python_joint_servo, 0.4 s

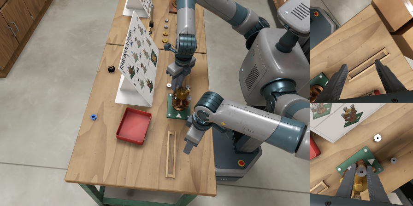R joints 118 6 -100 99 -63 80 -43, 493 85 130, 0 0 -100, -75 -66 0, 27. L joints -12 132 17 119 127 -72 4, 451 392 171, 0 0 -100, 51 86 0, 69. Torso joints 571. Base. Camera 630 733 944, -4 -56 -83, -100 -2 6
right.servo_j([2.064, 0.097, -1.739, 1.729, -1.103, 1.396, -0.750])
right.gripper.move(0.027)
left.servo_j([-0.209, 2.298, 0.298, 2.084, 2.214, -1.255, 0.069])
left.gripper.move(0.069)
torso.move(0.571)
base.move(0.000, 0.000, 0.000)

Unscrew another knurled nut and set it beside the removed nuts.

right.servo_j([2.066, 0.095, -1.738, 1.725, -1.100, 1.399, -0.751])
right.gripper.move(0.000)
left.servo_j([-0.208, 2.297, 0.297, 2.084, 2.213, -1.255, 0.068])
